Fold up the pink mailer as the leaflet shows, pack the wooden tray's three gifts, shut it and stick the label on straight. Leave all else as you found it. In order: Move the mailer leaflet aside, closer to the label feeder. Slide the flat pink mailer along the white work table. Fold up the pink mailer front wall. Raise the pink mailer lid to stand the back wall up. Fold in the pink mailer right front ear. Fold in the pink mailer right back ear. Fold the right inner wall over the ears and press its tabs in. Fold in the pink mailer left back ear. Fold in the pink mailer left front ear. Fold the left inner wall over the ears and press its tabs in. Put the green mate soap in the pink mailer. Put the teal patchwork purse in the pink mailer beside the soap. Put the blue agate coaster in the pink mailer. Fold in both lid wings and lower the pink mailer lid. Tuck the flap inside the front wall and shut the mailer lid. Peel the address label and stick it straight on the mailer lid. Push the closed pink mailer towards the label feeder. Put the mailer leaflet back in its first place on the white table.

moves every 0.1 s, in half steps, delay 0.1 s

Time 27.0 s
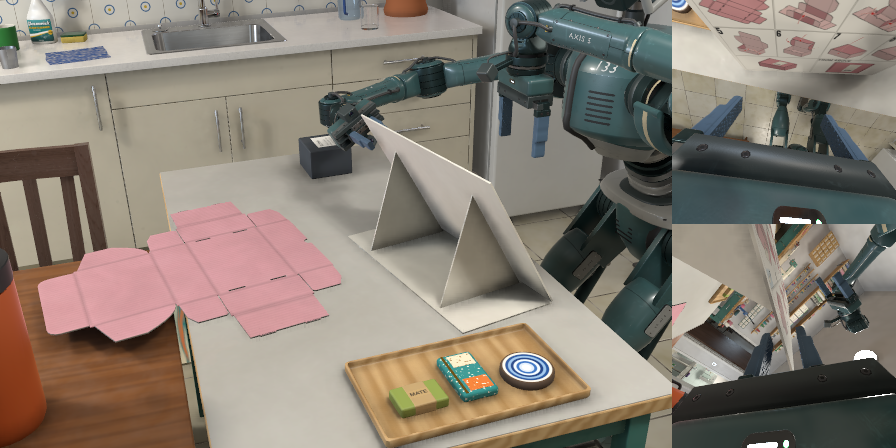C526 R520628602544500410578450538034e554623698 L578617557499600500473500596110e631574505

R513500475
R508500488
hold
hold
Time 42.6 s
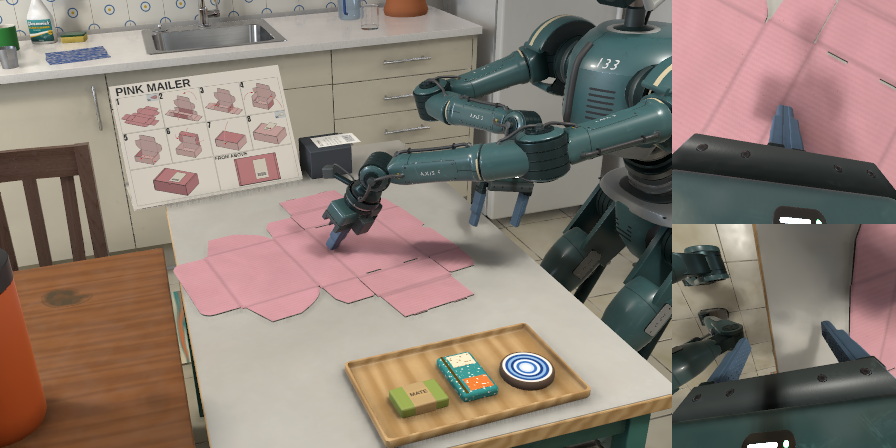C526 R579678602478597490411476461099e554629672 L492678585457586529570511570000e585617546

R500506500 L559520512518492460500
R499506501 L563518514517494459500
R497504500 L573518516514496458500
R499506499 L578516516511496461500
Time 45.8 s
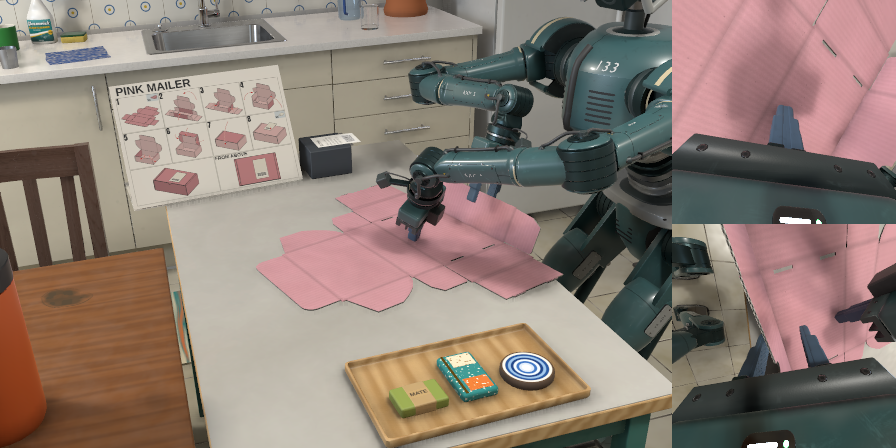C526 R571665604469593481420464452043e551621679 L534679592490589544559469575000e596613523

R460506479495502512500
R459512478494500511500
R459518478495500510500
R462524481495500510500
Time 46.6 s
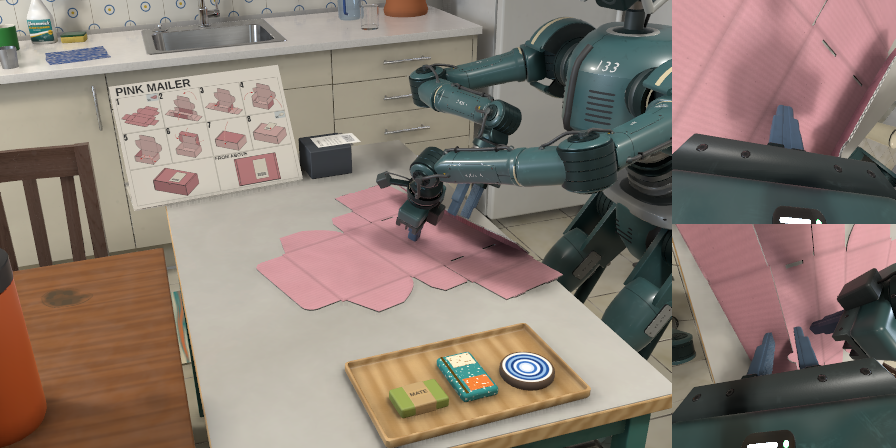C526 R558669596459588475425452455028e552623679 L534679592490589544559470575000e596613523

R483530493
R483532493
R483534493
R483538493
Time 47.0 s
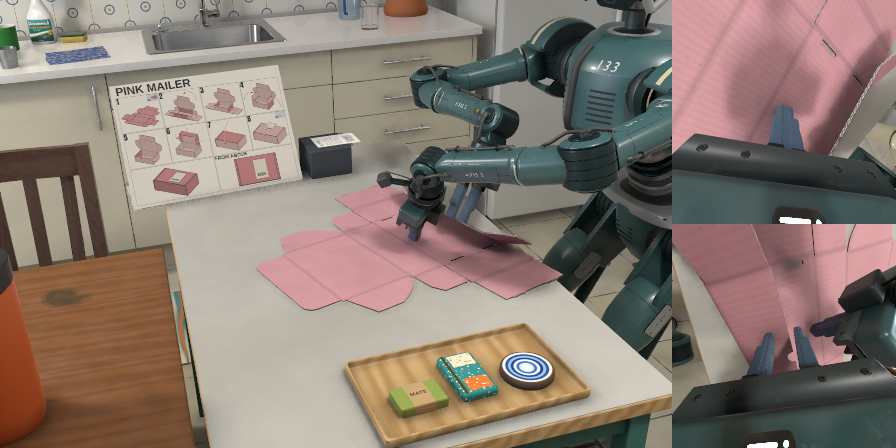C526 R557671596459587474425452455028e552623679 L534679593489589544559470575000e596613523

R482540495
R485544495
R485546495
R485544495
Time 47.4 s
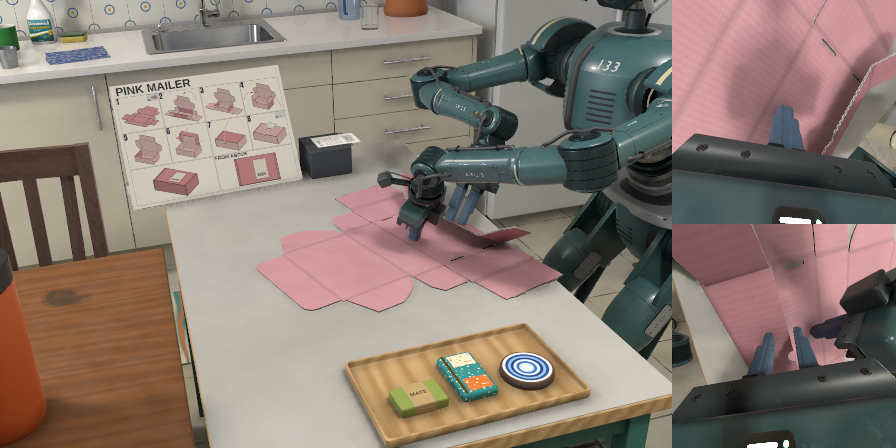C526 R557672595459587474425451455027e552624679 L534679593489589544559470575000e596613523

hold
hold
hold
hold
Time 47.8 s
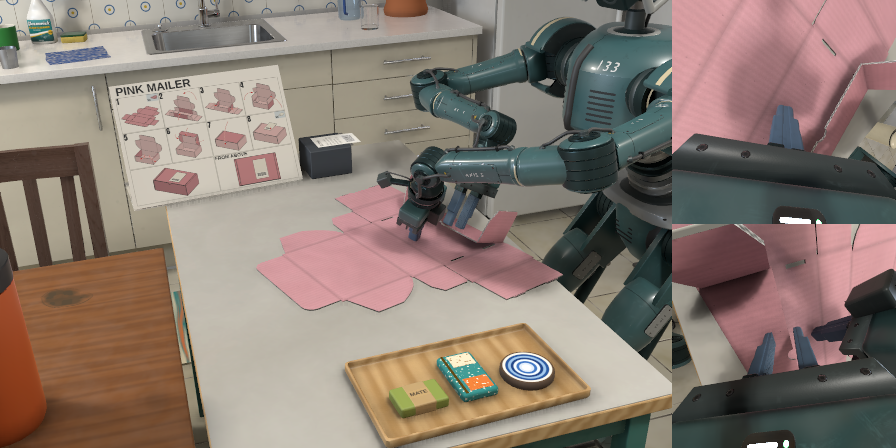C526 R556674595459587474425452455027e552625679 L534679593490589544559470575000e596613523

hold
R501500504503502495500
R512476511508502488500e496480498
R527464519511502482500e495470497
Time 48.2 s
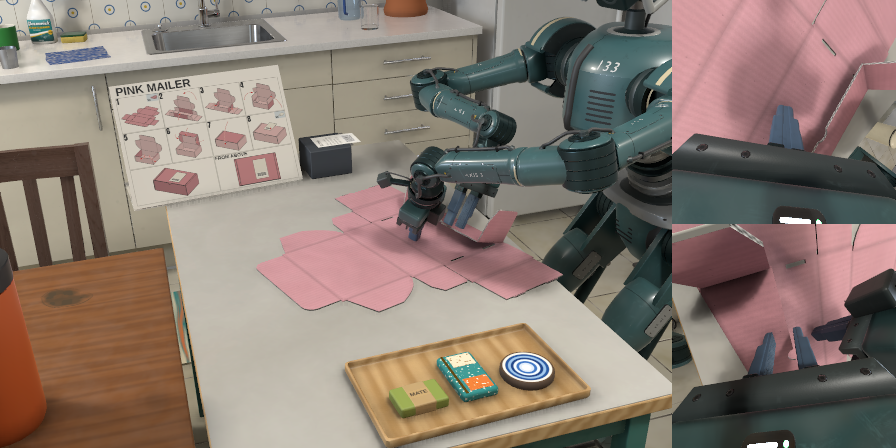C526 R556673595460588475424453454027e552625679 L534679593490589544559469575000e596613523

R538462525514502477500
R541476525517500471500
R540492524519500470490
R541512525519500470500
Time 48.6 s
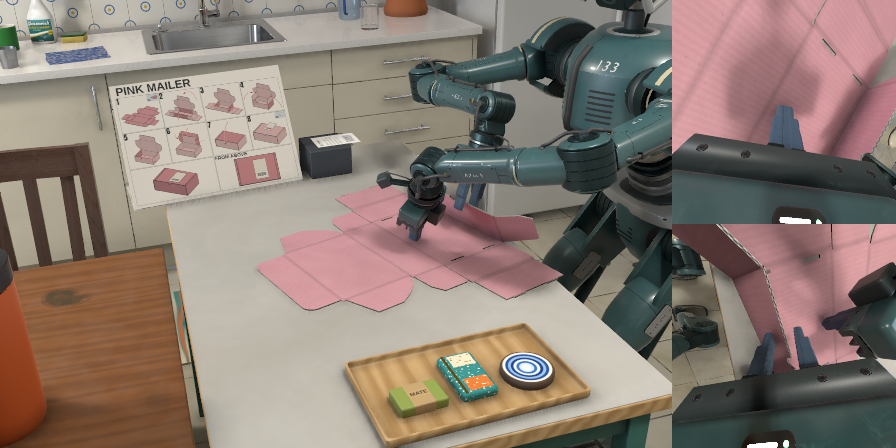C526 R563666600475596485418471451028e551620678 L534679593490589544559469575000e596613523

R541524525517500471500
R526520514511500482500
R510508505
hold
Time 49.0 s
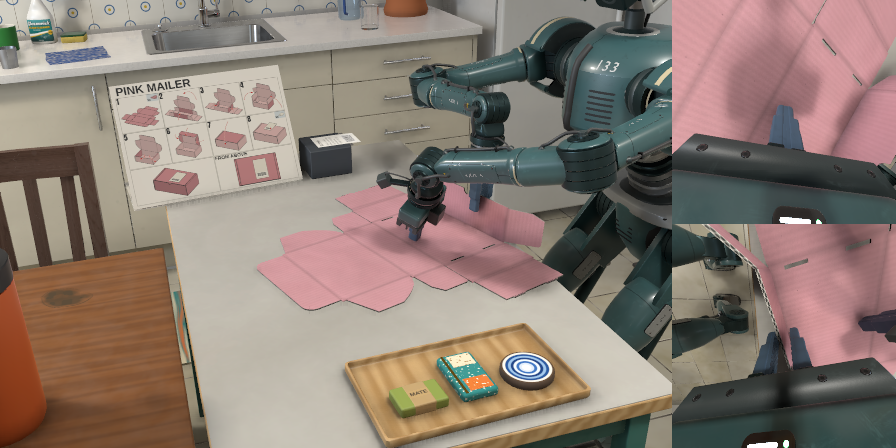C526 R571669604494600496414493449018e552622677 L534679593490589544559469575000e596613523

R500500500500500500482
hold
hold
hold
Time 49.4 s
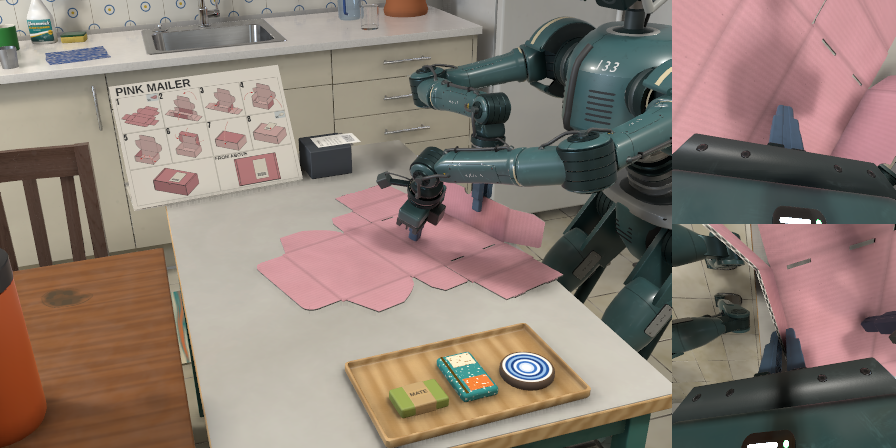C526 R571669604494600496414493449005e552622677 L535679593491589544559469575000e596613523

hold
hold
L510474484
L509432465
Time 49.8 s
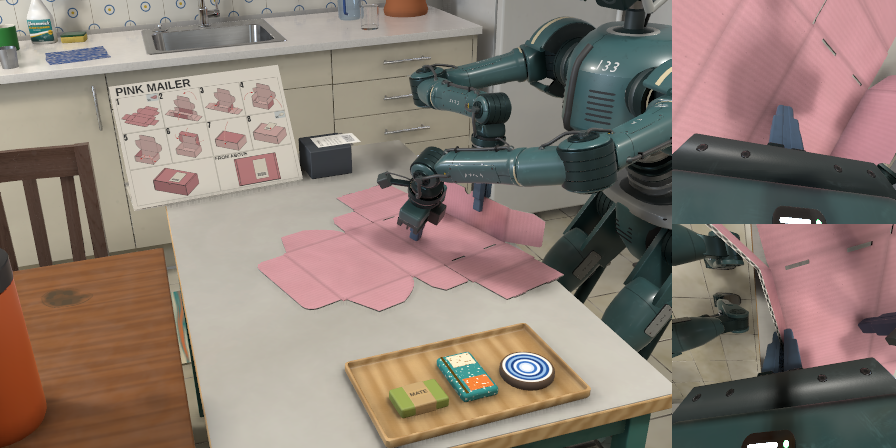C526 R571669604493600496415492448003e552622677 L535679593491589545559469575000e596613523

Re500502503 L498400459503498497500e520452474
R499500501499502499500 L489396467504496496510e515450484
R496492501499502496500 L483394469507494496507e513456488
R493482501498502494500 L482396471509494495506
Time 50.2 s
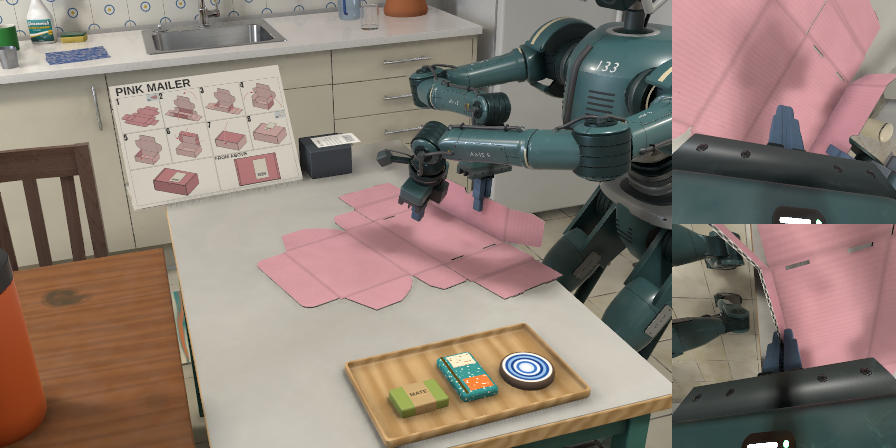C526 R571669605494600496415493448003e552622677 L535661586492589546557466575003e600605518

R491476502496500493500 L482394468510492496500
R490476504498500494500 L482396468512492495505
R490476504498500494500 L481398463512490495500e506466500
R491476502499500493500 L481400458513488494506e503466503
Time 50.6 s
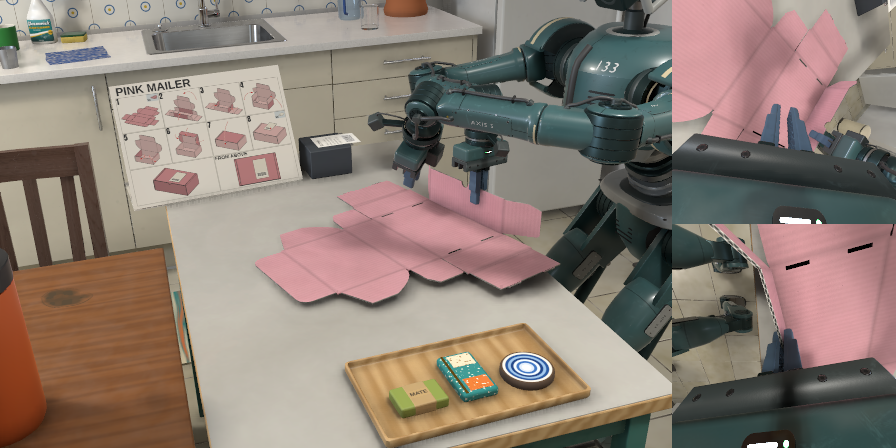C526 R569665605498600495414496449003e551621679 L531639579492585552551459575013e602598517

R491478502498500491500 L483406454515486492500e503472503
R490478504496500493500 L482408446519484491508e503478503
R490476504498500494500 L483424438523480490500e506488498
R491476502498500494500 L489446433525478489508e512500489
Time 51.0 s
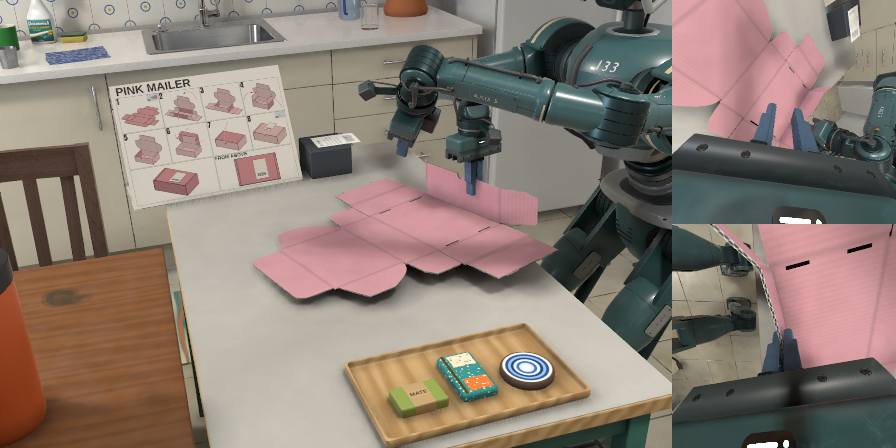C526 R567660606504600493414499449003e551619681 L528618569491579561541448575027e603592517

R490476501498500494500 L493480432526476487500e517514480
R489476502496500493500 L497510436526476487508
R490476504498500491500 L498542440528474489500
R491478502499500493500 L501562443528476489507
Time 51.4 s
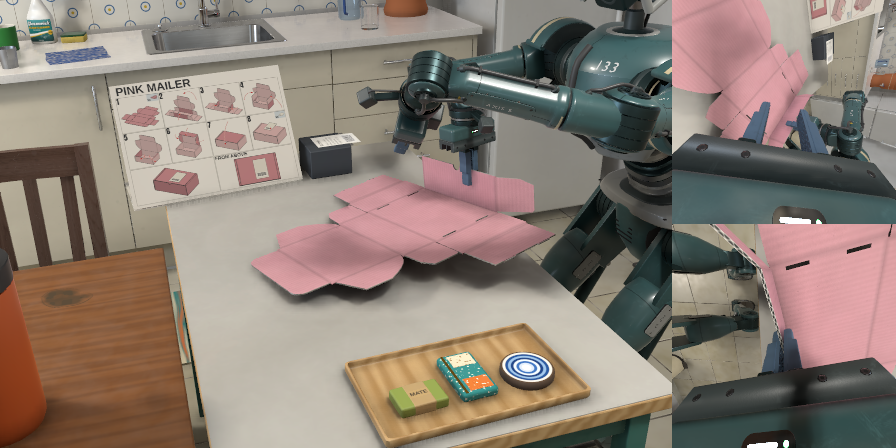C526 R565655606508599491414502448003e551618683 L526612555486567573524431568043e606594513

R491478502499500493500 L502580448528476489500
R490476504498500494500 L501590453526476487500
R490476504498500494500 L501596459526476487500
R490476504496500493500 L499596463528476489500e526580487
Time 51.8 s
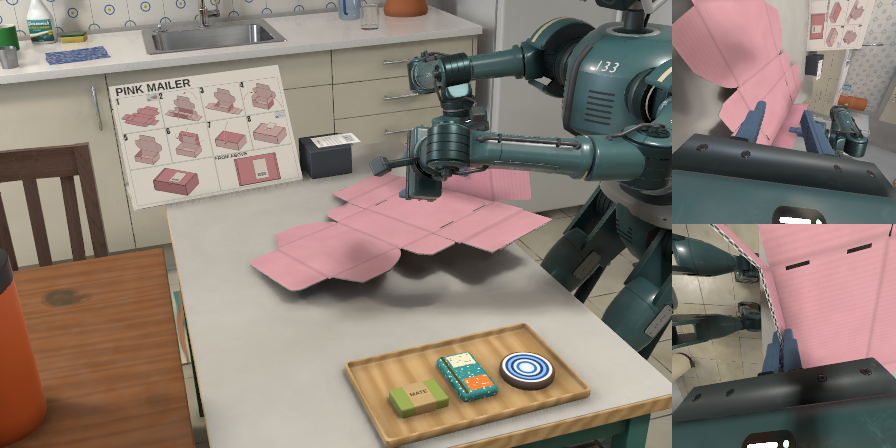C526 R563650607513599490415506448003e551616684 L526628544477553582506417555050e613607506

R491476502496500493500 L495590467528476489500e520586498
R491476502498500494500 L492588470526476487500e512584508
R491480502498500494500e498482504 L486576475526476487500e506572516
R491484502498500494500e498478507 L481562479528476489500e502562520
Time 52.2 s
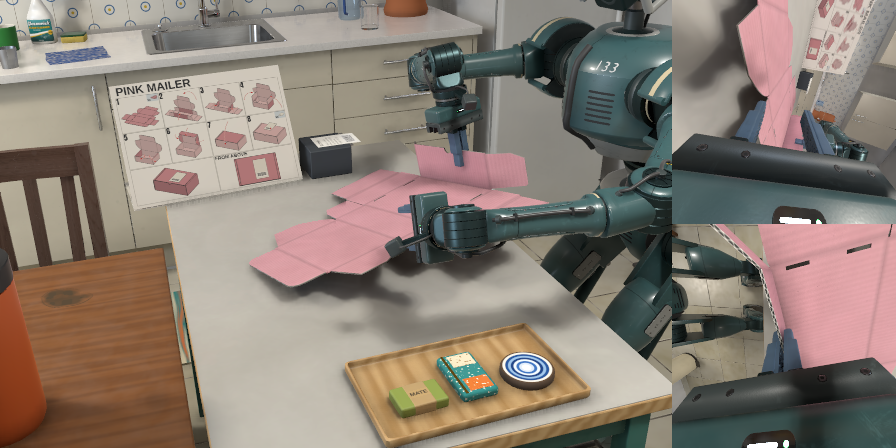C526 R561644608518598488415509448003e551615685 L525647536466538586490408537050e617624506

R494486502499500496500e500478506 L480544483526478490500e499550520
R496490501500500497500e498482504 L478528487520480490500e495538518
L481512493515486492500
R499498501 L485504495512490495500
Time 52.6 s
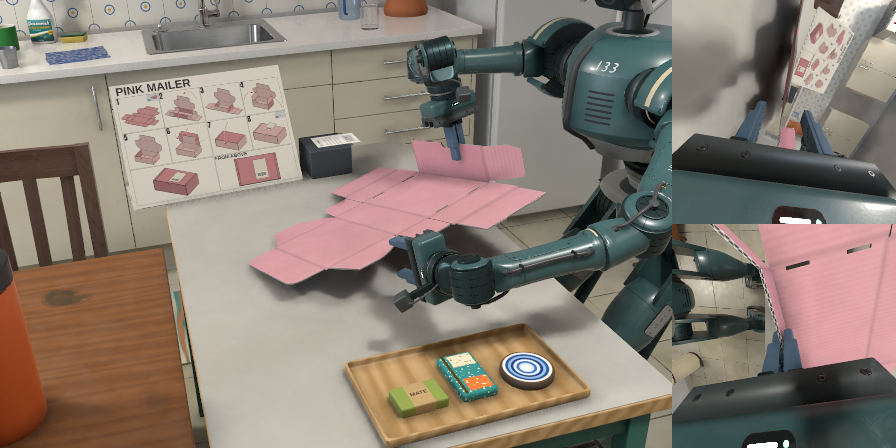C526 R560642608521597487416511448003e551610686 L521657532454525585478404517050e617635510

hold
L499500499501498499500
L500500500
hold
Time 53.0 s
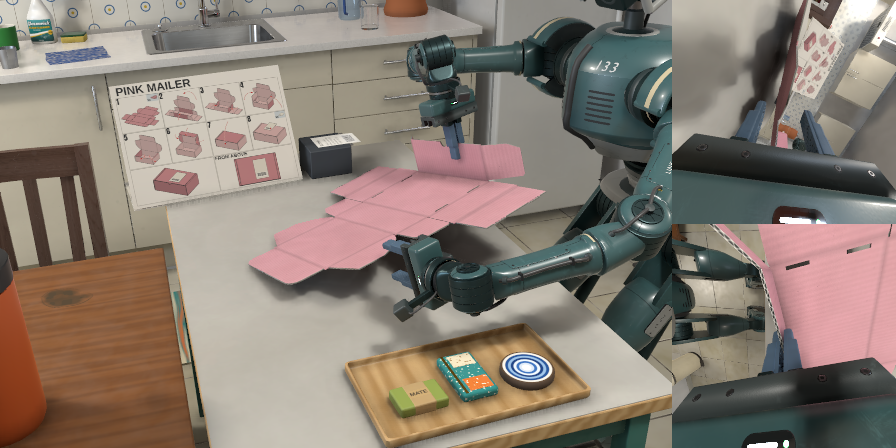C526 R559641608521597487416511448003e551610686 L519658532451522584475404511050e616637511

L497500505500500500493
L487504530
L474508558500502500489
L465514569
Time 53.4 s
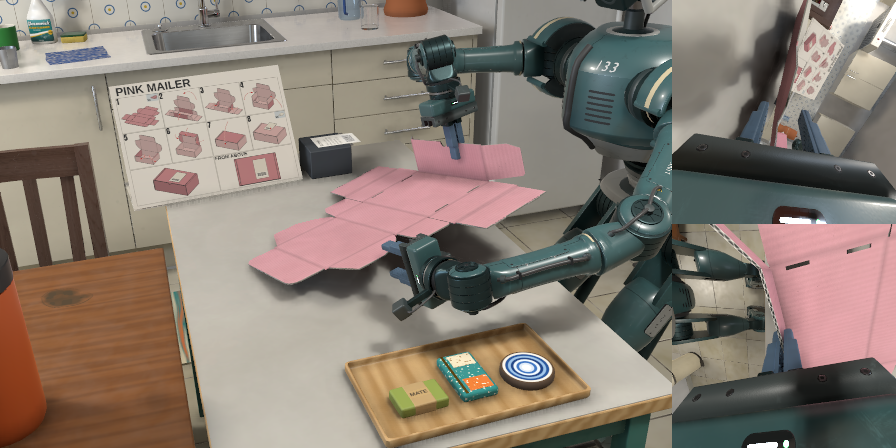C526 R560641608521597487416511448003e551610686 L518658534451522584475404511043e616637512

L462516569500500500492
L467516559
L473514551500500500496
L478510538
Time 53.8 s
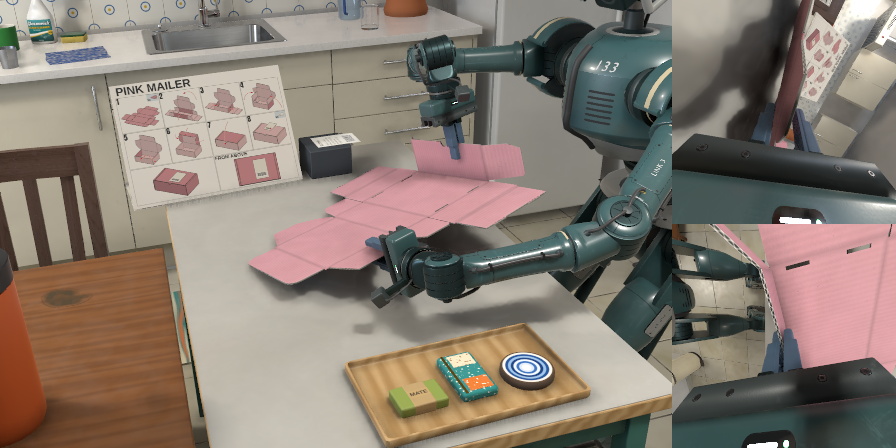C526 R560641608521597487416511448003e551610686 L510661548452522585475404511026e610640518

L484506530
L492502515
hold
hold
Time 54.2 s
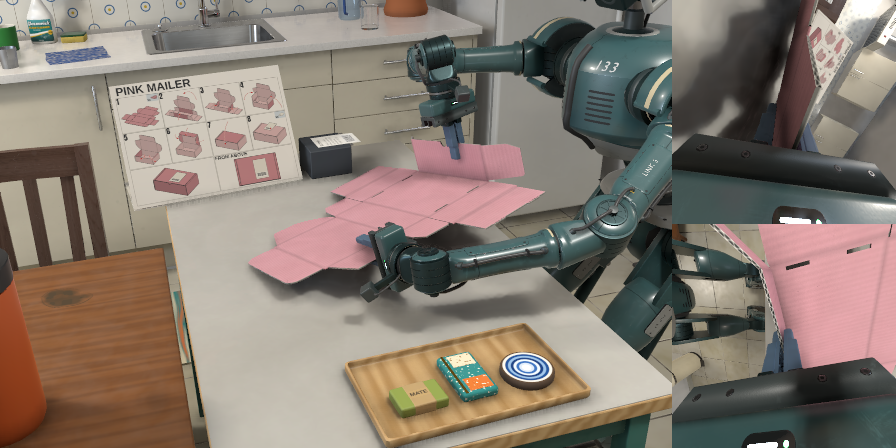C526 R559641608521597487415512448003e551610686 L507663555452522585475404511022e607641522

L500500500500500500478
R500500500499498499500
hold
hold
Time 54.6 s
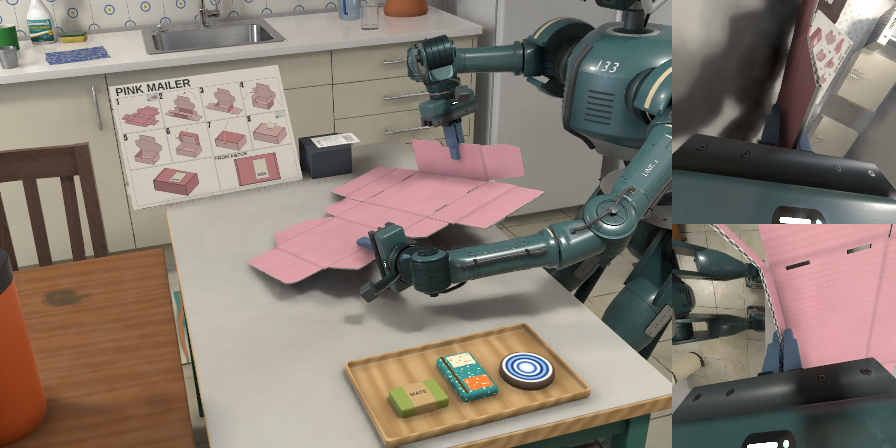C526 R559641608521597487415512448003e551610686 L507663555452522585475404511007e607641522

hold
hold
R503512497500500503500 L496494501496502514500
R503526497501500507500 L491486505491506529500e491494505
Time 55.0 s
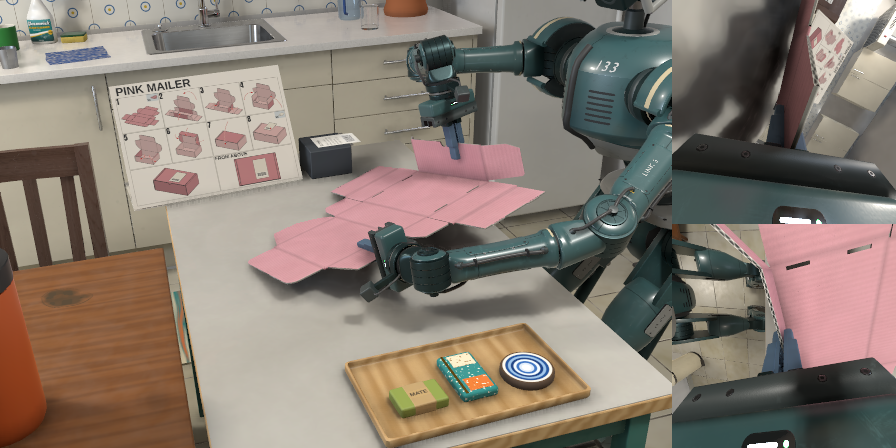C526 R559642608521597487416512448003e551610686 L507663555452522585476404511002e607641521

R504532499502500509500 L491482508486506536500
R504530499502500509500 L495480510486506536500
R503530497502500509500 L498480510488508538500
R503530495502502509500 L499480511488508538500
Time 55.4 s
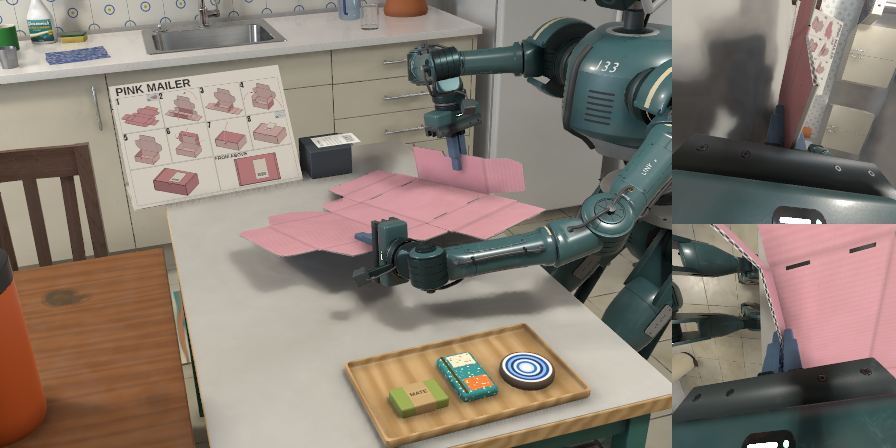C526 R561648608515598489415507448003e551612686 L505659556451517585502402521002e606640522

R501528492501504507500 L502480511488508538500
R499526490501504507500 L502480511488510538500
R497524487499506508500 L502480514488510538500
R495524486499508508500 L503482516488512538500
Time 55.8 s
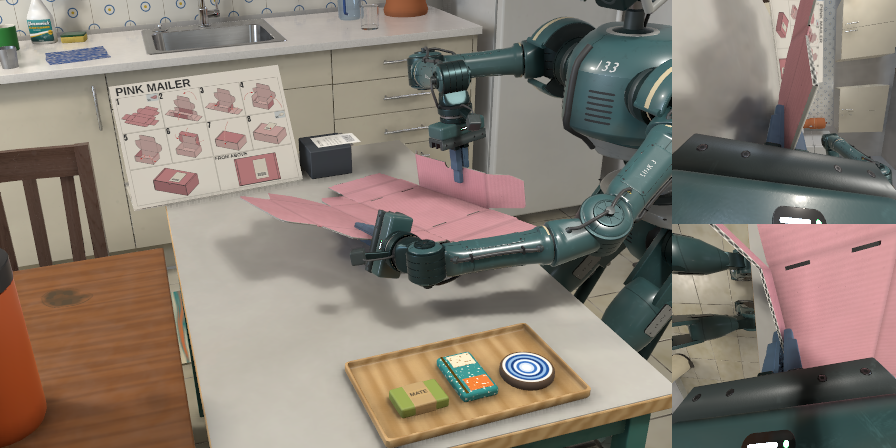C526 R561655607510599492413505450003e551614684 L505654558452512587529409529002e605641523

R493522483499510508500 L506482516488512538500
R491520481499510508500 L507484517489514536500
R490520480498512510500 L510486518489514536500
R489518478498512510500 L513488518489514536500
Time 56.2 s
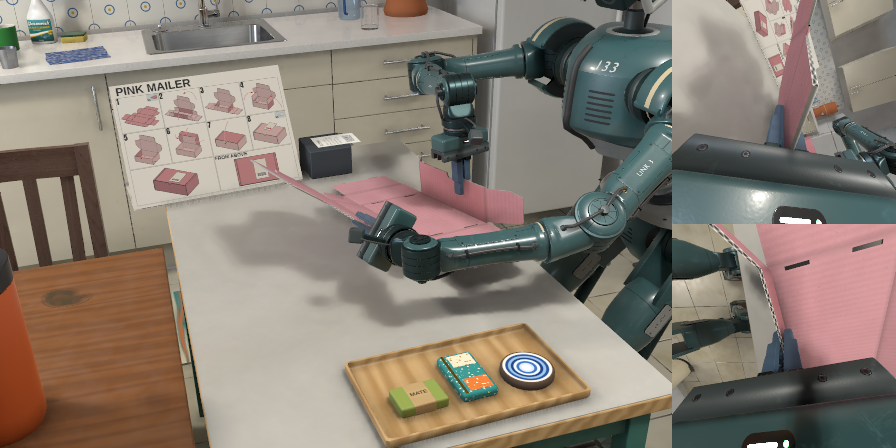C526 R561660604506600494411503455003e551616681 L506650560457508590554423533002e603641525

R489516478499512508500 L515488516491514535500
R489516478499512508500 L518490514491514535500
R489516478499512508500 L519490513491512535500e501500499
R488516481499512508500 L523494514492512536500e504504496
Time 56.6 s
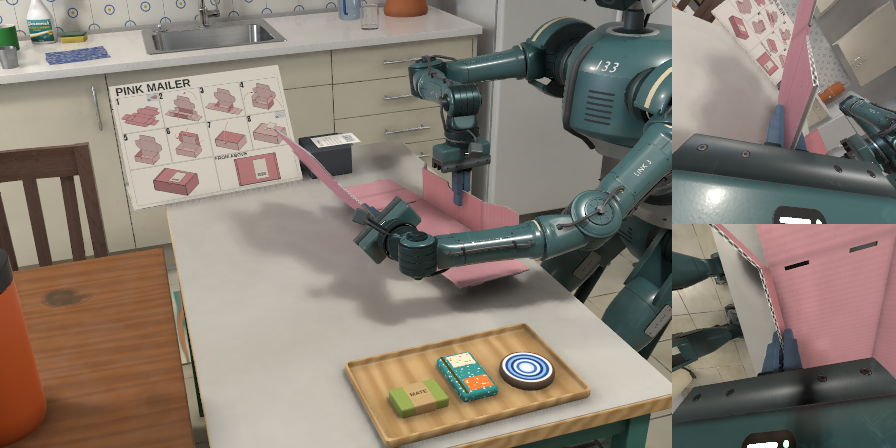C526 R560664600501600496408499462003e551617676 L508647563463505593575443533002e602641527

R488516481499512508500 L526494512492512536500
R490514482500512506500 L529498509494512535500
R491512484500510506500 L534498508494510535500
R492510485498510504500 L536500508494508535500
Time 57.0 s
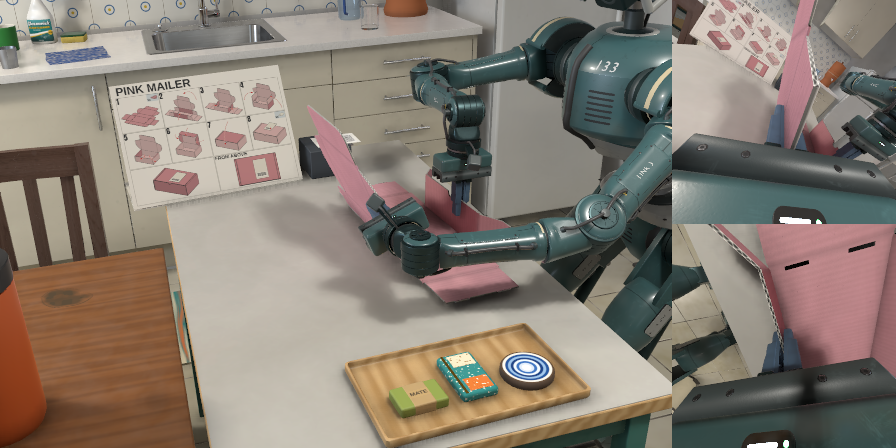C526 R559668596497600498405497468003e551618671 L513646565469502595590468530002e604642526

R494508487498510504500 L543500510494508535500
R491504490 L552500510494506532500
L563506514496504525500
L570514516497504518500e566534471
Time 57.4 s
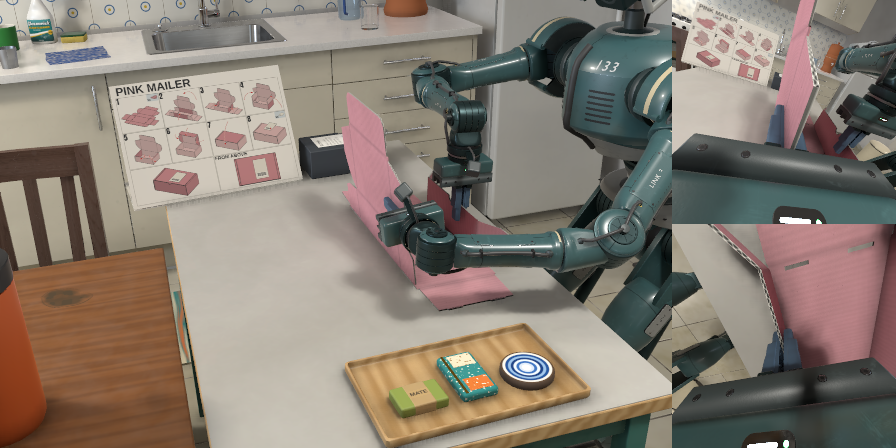C526 R558669594496600499404496472003e552618668 L522645567472501596596494528003e611647523

L564524515501504513500e561528475
L556532512499504508500
L543534507501504504500
L530532503501502501500
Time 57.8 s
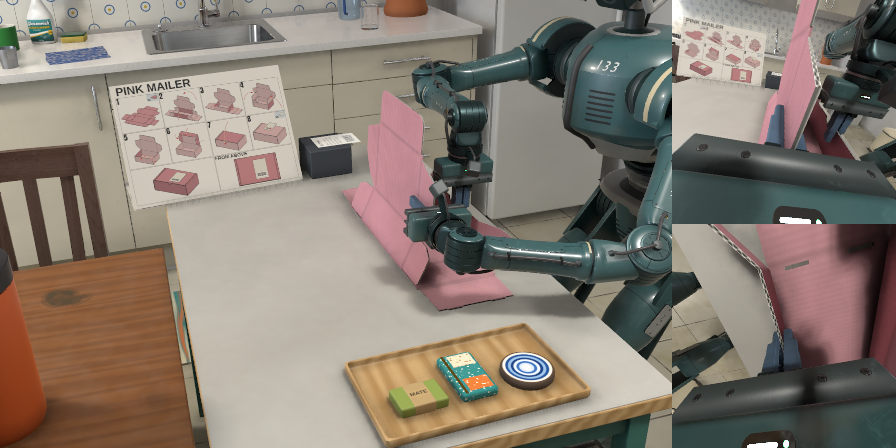C526 R558669594496600499404496472003e552618668 L534648571473501596596507527003e623653517

R490504498 L516526500
hold
hold
hold
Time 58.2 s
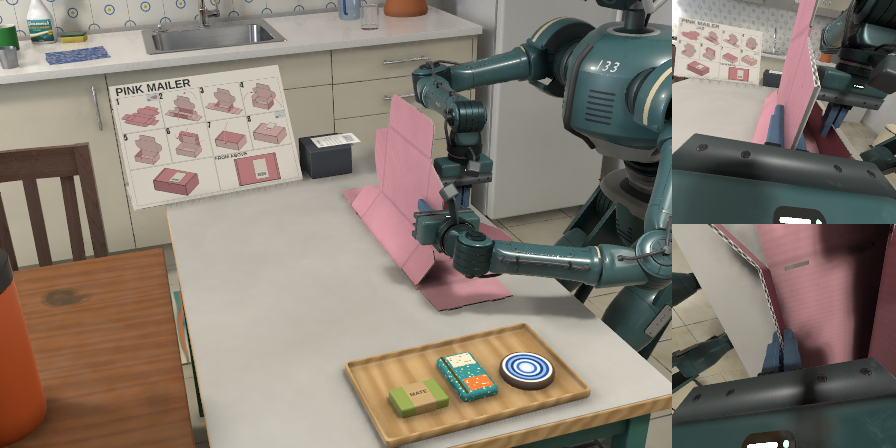C526 R558669594496600499404496472003e552618668 L537650572473501596596509527003e627655517

L484502490503502492500
L467494487505500488500
L456490486505500485500
R494502500499504501519 L453492486505500482500
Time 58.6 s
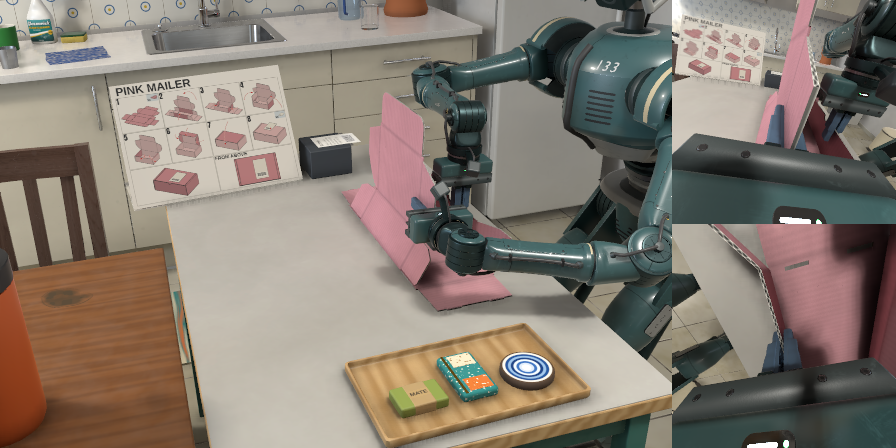C526 R558669594496600498404495472003e552618668 L533648571473501596596505527003e624654517

R494502500 L451498487507500481500
R499494501500504500517 L455502489507500483500
R502456509e495470507 L472504495504500489500
R507422520500500500510 L489506499
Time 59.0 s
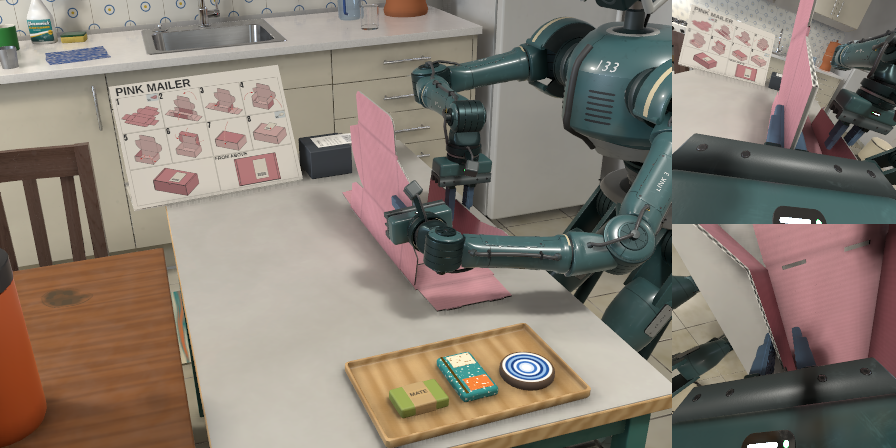C526 R558668594495600498404495474024e552618668 L523645568473501596596493527002e614649521

R515436553497498500500
R519472588495498497511
R519496606495500497500
R520504608495500497512
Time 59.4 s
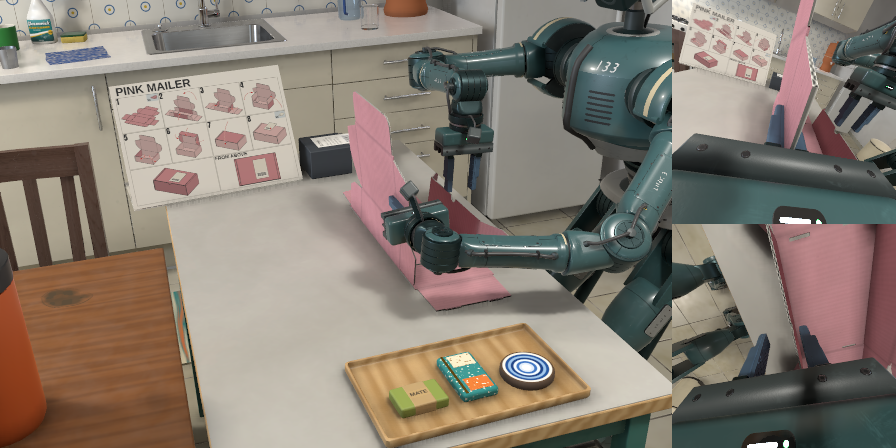C526 R561657607496600495404494473044e550613679 L523645568473501596596493527002e613649521

R522506606495498497500
R523508608493498495511
R521520605493498495500
R518536593495498497500
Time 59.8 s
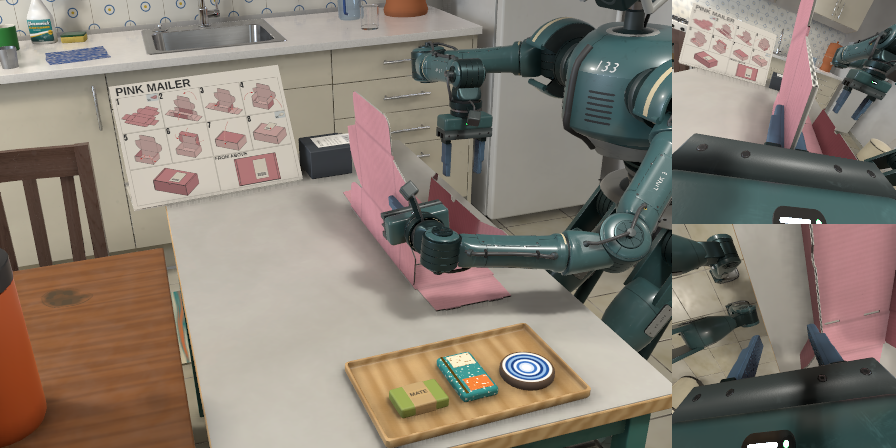C526 R566658630497599490404494473063e555615705 L523645568473501596596493527002e613649521

R512568562
R501588528
R480564523e521518527
R460524533e522494534
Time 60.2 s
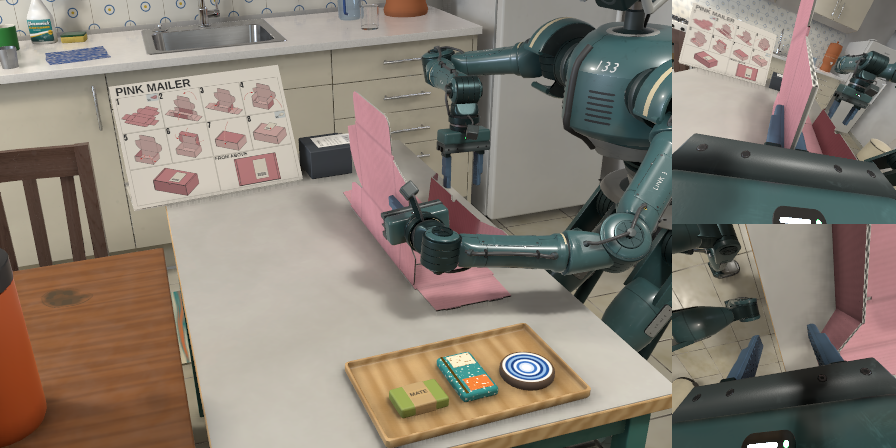C526 R567673641498599488404495472063e564622721 L523645568473501596596492527002e613649521

R443502529500500500500e517486528
R435498514
R436498500
R444500488 L500508500501502499500
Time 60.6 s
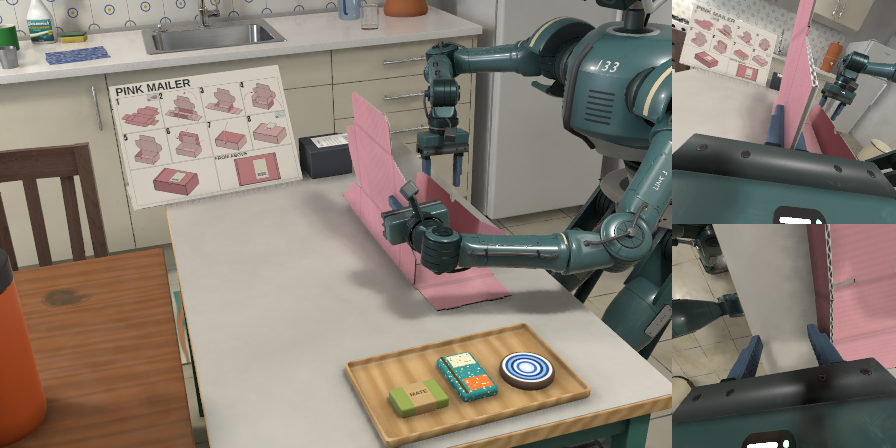C526 R555674646498599489404495472063e567620726 L523645568472501596596493528002e613649521

R451500474
R457500463
R465500451
R475500439499500501504
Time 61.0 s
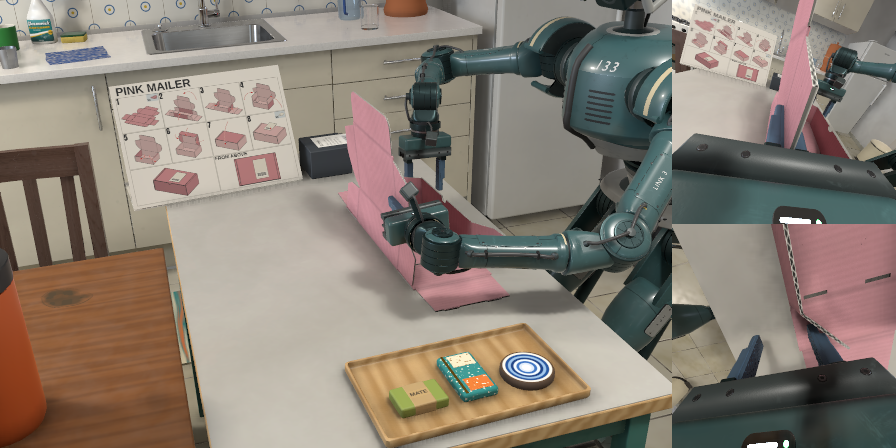C526 R545674641498599489404495472063e563621720 L523645568472501596596493528003e613649522

R493500434 L501506504
R505500439
R509500462
hold
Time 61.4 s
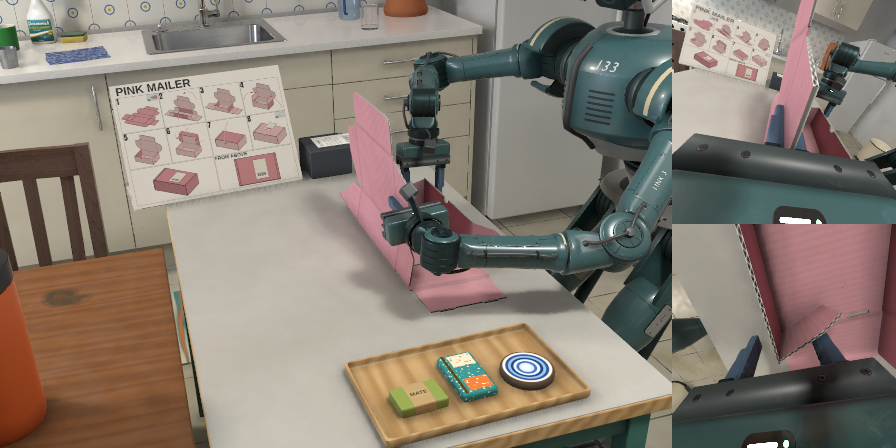C526 R544674628498599488404495472067e557622709 L523646568473501596596493527002e613648522

hold
hold
hold
hold
R509500476500500500479
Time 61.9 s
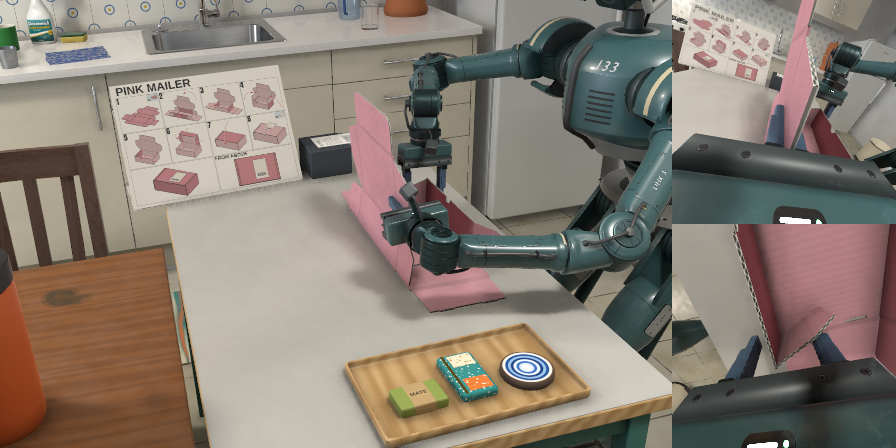C526 R544674628498599488404494472067e557622707 L523646568473501596596493527002e612648522

R514500456500500500460
R518502454500498500464e486496457
R520502469500498500465e490496471
R521500481500500500500
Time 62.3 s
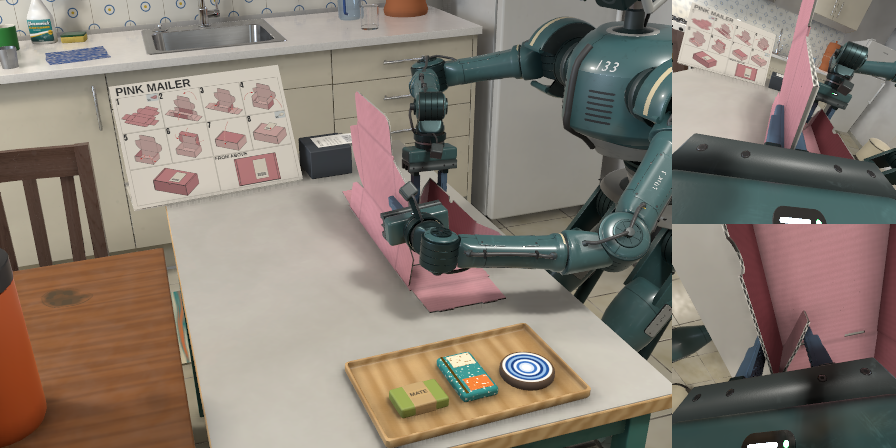C526 R547674621498599488404495472044e555622701 L523646568473501596596493527002e612648522

R516500488
R507500496
hold
hold
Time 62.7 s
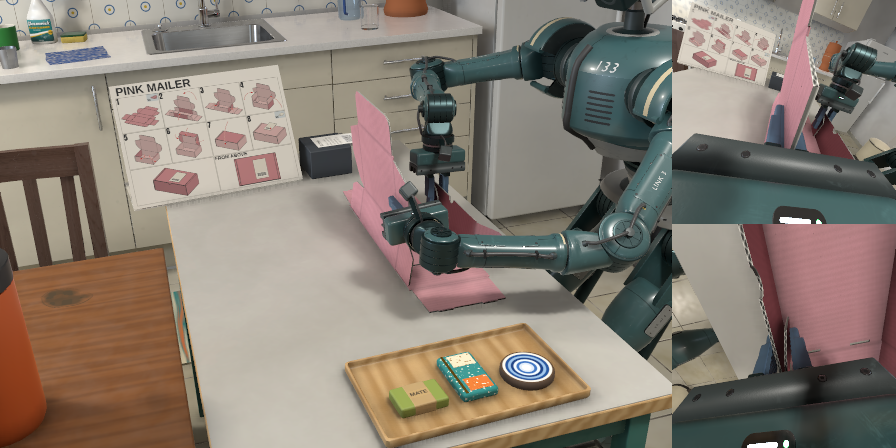C526 R550674618498599488404495472018e554623699 L523646568473501596596493527002e612649522

R500500500500500500493
hold
hold
hold
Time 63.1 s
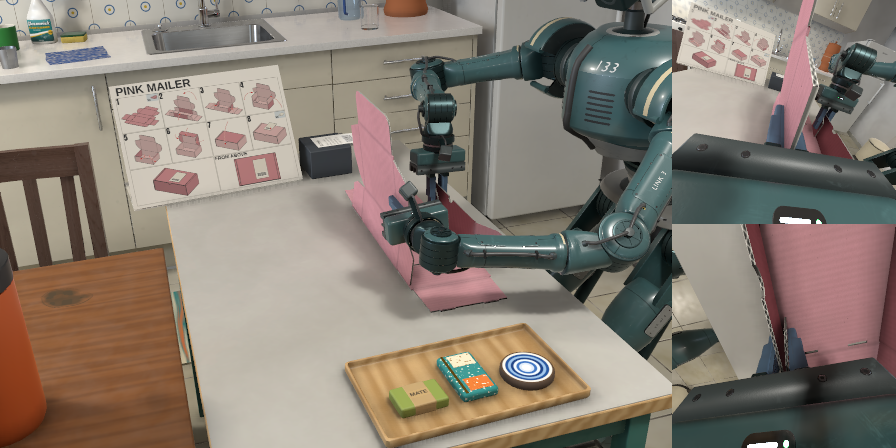C526 R550674618498599488404494472012e554623699 L523645568474501596596493526002e612649522

R497500503500500500528
R482494513
R466488528501500499536
R462480542
R467474550499500499515
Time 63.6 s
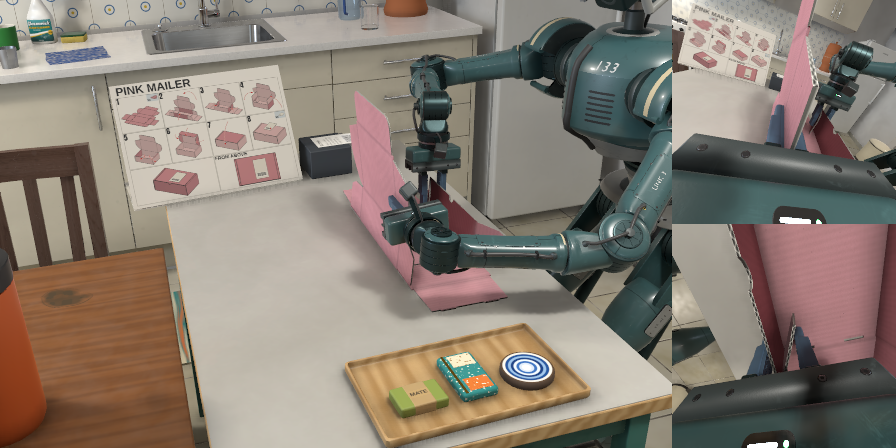C526 R546672621498599488404495472033e554622701 L523645568473501596596493527002e613649522

R475466554
R483460553499500499495
R483450541497502497500
R478450530493506493489
